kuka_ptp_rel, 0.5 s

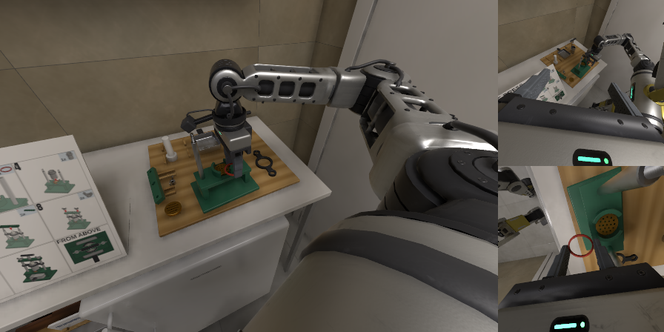R joints 85 63 -81 118 -90 95 -19, 383 -255 151, 0 0 -100, 96 -28 0, 45. L joints 107 60 -42 92 -48 93 -12, 357 215 557, 26 -83 -49, -96 -30 0, 110. Torso joints 472. Base. Head -42 43. Camera 102 -55 471, 54 -49 -68, -67 -74 0

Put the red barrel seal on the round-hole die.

R: PTP_REL {A1 -1.94, A2 -6.70, A3 -0.85, A4 -13.57, A5 -2.94, A6 -1.83, A7 -8.40}
R: GRIP(38.9)
L: PTP_REL {A1 -0.04, A2 0.07, A3 0.03, A4 -0.01, A5 0.04, A6 0.02, A7 -0.06}
